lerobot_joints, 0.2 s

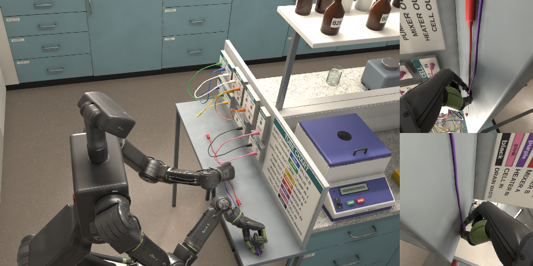R joints 30 8 -30 96 -36 -94 -4, 553 -249 12, 4 -80 -60, 100 4 1, 2, tips 15 34 124, 16 57 125, 7 44 72, -10 40 63, -21 39 57. L joints 35 1 -42 90 -38 -103 4, 539 160 13, 3 79 -61, -100 3 -1, 1, tips 15 -36 124, 16 -59 126, 7 -44 71, -10 -41 63, -21 -39 57. Torso joints 369. Base. Camera 2 -1044 1373, 25 71 -66, 96 -27 7
{"right_j1.pos": 30.4, "right_j2.pos": 8.3, "right_j3.pos": -30.4, "right_j4.pos": 95.8, "right_j5.pos": -36.3, "right_j6.pos": -93.8, "right_j7.pos": -3.9, "right_grip.pos": 2, "right_thumb_x.pos": 15.1, "right_thumb_y.pos": 33.7, "right_thumb_z.pos": 124.1, "right_index_x.pos": 16.0, "right_index_y.pos": 57.1, "right_index_z.pos": 125.3, "right_middle_x.pos": 6.6, "right_middle_y.pos": 43.8, "right_middle_z.pos": 71.6, "right_ring_x.pos": -9.6, "right_ring_y.pos": 40.3, "right_ring_z.pos": 63.0, "right_little_x.pos": -20.9, "right_little_y.pos": 39.2, "right_little_z.pos": 56.9, "left_j1.pos": 35.2, "left_j2.pos": 1.2, "left_j3.pos": -41.6, "left_j4.pos": 90.3, "left_j5.pos": -38.5, "left_j6.pos": -103.2, "left_j7.pos": 3.5, "left_grip.pos": 1, "left_thumb_x.pos": 14.5, "left_thumb_y.pos": -35.9, "left_thumb_z.pos": 124.4, "left_index_x.pos": 15.7, "left_index_y.pos": -59.1, "left_index_z.pos": 125.9, "left_middle_x.pos": 6.6, "left_middle_y.pos": -44.1, "left_middle_z.pos": 70.7, "left_ring_x.pos": -9.6, "left_ring_y.pos": -40.6, "left_ring_z.pos": 62.8, "left_little_x.pos": -20.9, "left_little_y.pos": -39.0, "left_little_z.pos": 56.6, "t1.pos": 368.8, "forward.pos": 0.0, "left.pos": 0.0, "turn_left.pos": 0.0}

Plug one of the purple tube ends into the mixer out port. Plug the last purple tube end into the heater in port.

{"right_j1.pos": 30.4, "right_j2.pos": 8.3, "right_j3.pos": -30.4, "right_j4.pos": 95.8, "right_j5.pos": -36.3, "right_j6.pos": -93.8, "right_j7.pos": -3.9, "right_grip.pos": 0, "right_thumb_x.pos": 16.9, "right_thumb_y.pos": 47.9, "right_thumb_z.pos": 119.5, "right_index_x.pos": 17.9, "right_index_y.pos": 43.7, "right_index_z.pos": 120.6, "right_middle_x.pos": 6.6, "right_middle_y.pos": 43.8, "right_middle_z.pos": 69.2, "right_ring_x.pos": -9.7, "right_ring_y.pos": 40.4, "right_ring_z.pos": 60.7, "right_little_x.pos": -20.4, "right_little_y.pos": 40.3, "right_little_z.pos": 54.8, "left_j1.pos": 35.2, "left_j2.pos": 1.2, "left_j3.pos": -41.6, "left_j4.pos": 90.3, "left_j5.pos": -38.4, "left_j6.pos": -103.2, "left_j7.pos": 3.6, "left_grip.pos": 0, "left_thumb_x.pos": 16.5, "left_thumb_y.pos": -49.9, "left_thumb_z.pos": 120.4, "left_index_x.pos": 17.7, "left_index_y.pos": -45.1, "left_index_z.pos": 120.9, "left_middle_x.pos": 6.6, "left_middle_y.pos": -44.1, "left_middle_z.pos": 67.7, "left_ring_x.pos": -9.6, "left_ring_y.pos": -40.6, "left_ring_z.pos": 59.8, "left_little_x.pos": -19.9, "left_little_y.pos": -40.0, "left_little_z.pos": 54.6, "t1.pos": 368.8, "forward.pos": 0.1, "left.pos": 0.2, "turn_left.pos": 0.0}
